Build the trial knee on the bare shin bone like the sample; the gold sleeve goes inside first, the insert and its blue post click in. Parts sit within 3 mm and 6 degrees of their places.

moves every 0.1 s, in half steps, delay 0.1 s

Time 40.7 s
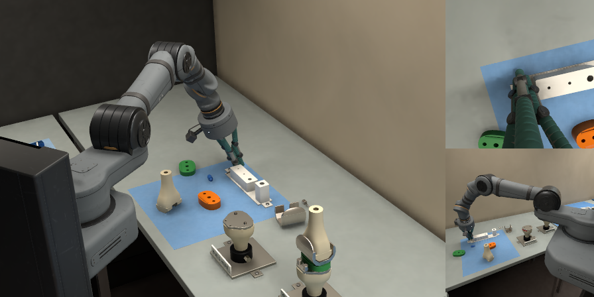C528 R499767723530594516580484443004e462663666

hold
hold
hold
hold
hold
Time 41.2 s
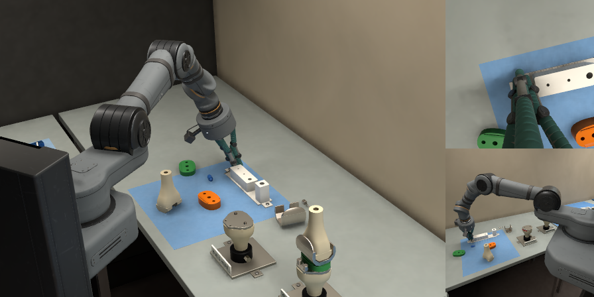C528 R498767723530594516580484443004e462662666

R502500498
hold
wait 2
R493500497
R489500494
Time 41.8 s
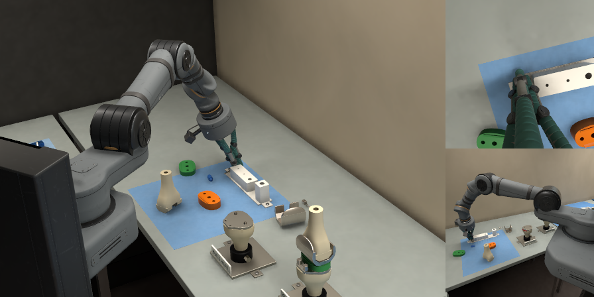C528 R498767722530594516580484443004e462662666

R486500493
R488496492
R493484497498500500500
R498470500
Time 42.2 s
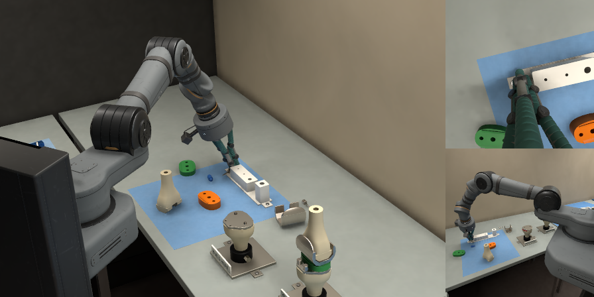C528 R496767721530594516580484443004e461660666

R493474493503494493500
R483486485508486488500
R473496479511480483500e483466479
R467500476512478481513e483482467
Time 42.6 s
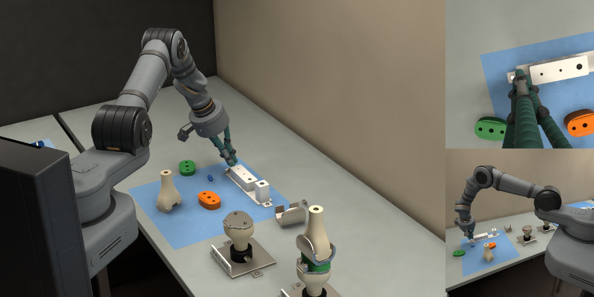C528 R494762719534592519582481446004e459653664

R467502476512478481500
R469500478511480483500
R472500485508484488500
R480500492507488493500
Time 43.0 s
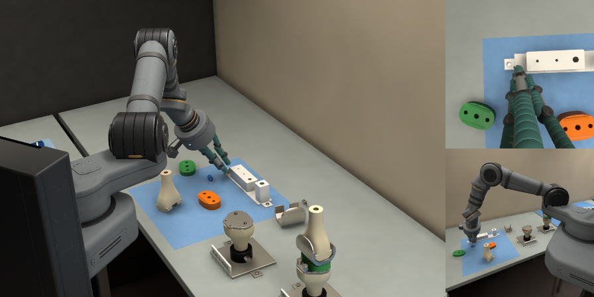C528 R488762714541586532586475457016e455652656

hold
hold
hold
R498500500
